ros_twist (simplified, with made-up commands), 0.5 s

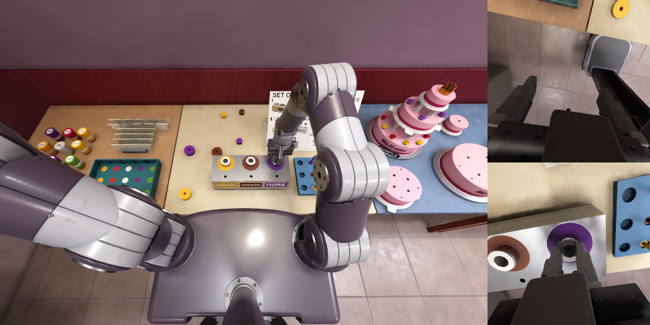R 415 -141 144, 0 0 -100, 1 -100 0, 24. L 140 415 317, 0 0 -100, 1 -100 0, 94. Base. Head 0 62. Camera 6 1 884, 47 0 -88, 0 -100 0

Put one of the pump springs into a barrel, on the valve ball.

right_twist: {linear: {x: -0.021, y: -0.059, z: 0.024}, angular: {x: 0.00, y: 0.00, z: 0.00}}
right_gripper: {position: 0.037}
left_twist: {linear: {x: 0.000, y: 0.001, z: 0.000}, angular: {x: 0.00, y: 0.00, z: 0.00}}
left_gripper: {position: 0.094}
cmd_vel: {linear: {x: 0.000, y: 0.000}, angular: {z: 0.000}}
head: {pan: 0.00, tilt: 0.00}
